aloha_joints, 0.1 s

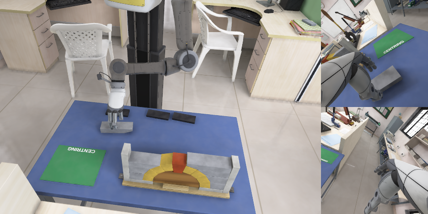R joints 44 106 -33 122 -93 61 -140, 488 -378 495, 0 0 -100, 100 0 0, 104, tips 9 -10 133, 25 112 135, 7 113 135, -11 113 131. L joints 12 21 -49 103 -13 -85 78, 526 153 63, -1 0 -100, -92 -40 0, 69, tips 12 -8 134, 26 -93 136, 7 -94 135, -11 -43 71. Torso joints 906. Base. Camera 1141 606 799, -70 -27 -66, -39 92 4
[0.202, 0.373, -0.858, 1.796, -0.234, -1.487, 1.358, 0.66, 0.012, -0.008, 0.134, 0.026, -0.093, 0.136, 0.007, -0.094, 0.135, -0.011, -0.043, 0.071, 0.764, 1.851, -0.568, 2.128, -1.630, 1.057, -2.436, 1.00, 0.009, -0.010, 0.133, 0.025, 0.112, 0.135, 0.007, 0.113, 0.135, -0.011, 0.113, 0.131, 0.906, 0.000, 0.000, 0.000]

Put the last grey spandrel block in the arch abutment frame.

[0.193, 0.362, -0.865, 1.763, -0.258, -1.461, 1.379, 0.66, 0.012, -0.008, 0.134, 0.026, -0.093, 0.136, 0.007, -0.094, 0.135, -0.011, -0.043, 0.071, 0.764, 1.852, -0.568, 2.128, -1.630, 1.056, -2.436, 1.00, 0.009, -0.010, 0.133, 0.025, 0.112, 0.135, 0.007, 0.113, 0.135, -0.011, 0.113, 0.131, 0.906, 0.000, 0.000, 0.000]
